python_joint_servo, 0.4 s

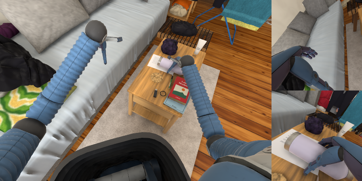R joints 16 23 6 93 12 -62 49, 734 -509 24, 24 25 -94, 71 -70 0, 75, tips 15 -3 144, 23 88 142, 6 86 142, -11 86 137. L joints 49 10 -45 101 9 -96 45, 754 -32 244, 0 0 -100, -100 0 0, 116, tips 15 27 139, 23 -111 142, 6 -111 142, -11 -111 137. Torso joints 223. Camera 123 -8 815, 51 -20 -84, -28 -96 6
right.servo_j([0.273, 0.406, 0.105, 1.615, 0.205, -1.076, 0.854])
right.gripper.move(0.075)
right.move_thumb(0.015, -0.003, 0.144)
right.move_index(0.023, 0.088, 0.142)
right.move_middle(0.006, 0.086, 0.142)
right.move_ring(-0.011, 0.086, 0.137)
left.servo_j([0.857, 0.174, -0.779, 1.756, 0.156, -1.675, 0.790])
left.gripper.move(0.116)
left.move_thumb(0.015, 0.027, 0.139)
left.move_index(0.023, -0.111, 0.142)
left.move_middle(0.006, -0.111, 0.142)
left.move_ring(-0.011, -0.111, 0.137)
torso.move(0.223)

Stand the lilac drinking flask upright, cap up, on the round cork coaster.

right.servo_j([0.279, 0.427, 0.096, 1.684, 0.193, -1.144, 0.840])
right.gripper.move(0.060)
right.move_thumb(0.015, 0.022, 0.147)
right.move_index(0.022, 0.068, 0.139)
right.move_middle(0.006, 0.075, 0.140)
right.move_ring(-0.010, 0.080, 0.137)
left.servo_j([0.856, 0.175, -0.778, 1.757, 0.156, -1.675, 0.790])
